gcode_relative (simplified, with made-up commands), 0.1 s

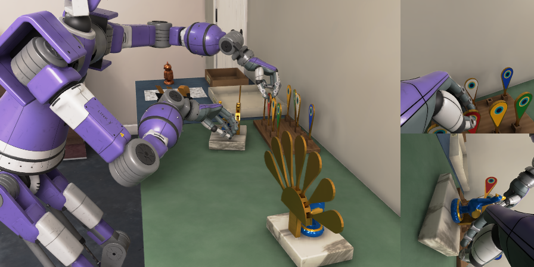R 489 149 878, 73 -14 -67, 37 90 22, 4, tips 15 37 124, 21 56 126, 3 57 125, -12 57 122. L 617 299 964, 15 -41 -90, -97 -24 -5, 7, tips 15 -36 124, 23 -57 126, 6 -57 126, -10 -40 66. Base. Camera 542 -1119 1371, -11 93 -36, 99 11 -2

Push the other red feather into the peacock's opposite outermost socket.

T1 G91 G1 X0.0 Y0.0 Z0.0 A0.0 B0.0 C0.0 S4.0
T2 G91 G1 X0.0 Y-1.1 Z-1.5 A0.0 B0.0 C0.0 S0.0
T2 M100 (thumb) 0.0 -1.3 0.0
T2 M100 (index) 0.0 1.7 0.0
T2 M100 (middle) 0.0 1.7 0.0
